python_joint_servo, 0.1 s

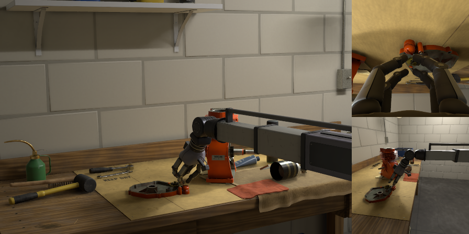R joints 39 168 171 3 -57 -95, 796 -592 59, 45 -31 -84, 57 82 0, 8, tips 18 -12 147, 18 12 147, -18 12 147, -18 -12 147. Torso joints 799. Camera 245 1074 531, 32 -94 -14, -95 -32 -2
arm.servo_j([0.681, 0.168, 0.171, 0.048, -0.998, -1.659])
arm.gripper.move(0.008)
arm.move_thumb(0.018, -0.012, 0.147)
arm.move_index(0.018, 0.012, 0.147)
arm.move_middle(-0.018, 0.012, 0.147)
arm.move_ring(-0.018, -0.012, 0.147)
torso.move(0.799)

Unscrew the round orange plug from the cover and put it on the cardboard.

arm.servo_j([0.621, 0.172, 0.175, -0.248, -1.048, -1.102])
arm.gripper.move(0.009)
